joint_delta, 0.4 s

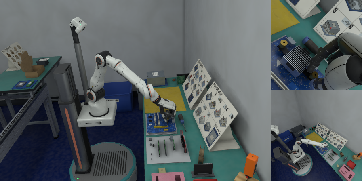R joints 37 20 99 28 52 -94, 610 -267 54, 0 -1 -100, 96 28 -1, 0, tips 6 53 177, 38 78 178, 9 64 99, -14 59 88, -31 58 79. Torso joints 429. Base. Camera 514 -1717 1048, -7 89 -46, 100 3 -9

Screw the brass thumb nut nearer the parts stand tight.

R499499502501499500500t512508499i494492498m500500500r500500500l501500499 B500500500
